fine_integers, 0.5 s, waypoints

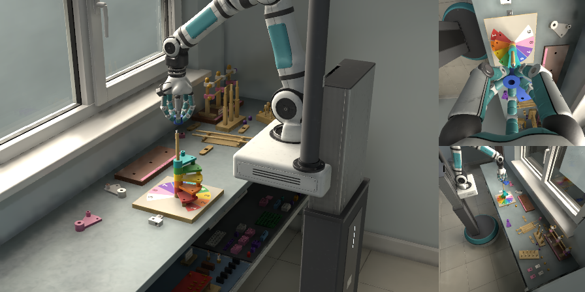R 489 -23 1059, 0 0 -100, 52 -86 0, 26, tips 0 -21 147, 19 -6 147, 12 17 147, -12 17 147, -20 -7 147. Base. Camera -567 1715 1865, 42 -81 -41, -89 -46 0
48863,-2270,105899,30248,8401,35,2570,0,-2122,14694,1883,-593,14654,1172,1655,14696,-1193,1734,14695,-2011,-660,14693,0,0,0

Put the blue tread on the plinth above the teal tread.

49312,-1809,100071,30202,8145,-90,1120,0,-1167,14217,780,-216,14050,377,564,13989,-566,466,14061,-611,-59,13893,-2,-20,0
